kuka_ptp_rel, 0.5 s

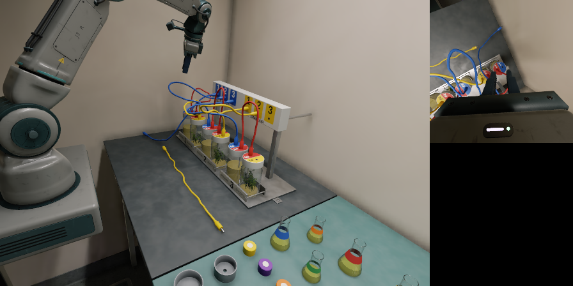R joints -20 31 5 71 19 74 40, 577 306 348, -7 36 -93, 36 88 31, 21. Torso joints 596. Base. Camera 166 -609 495, 48 76 -43, 86 -51 6

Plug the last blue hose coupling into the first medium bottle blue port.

PTP_REL {A1 -3.80, A2 -6.62, A3 2.19, A4 21.78, A5 10.99, A6 -15.25, A7 12.46}
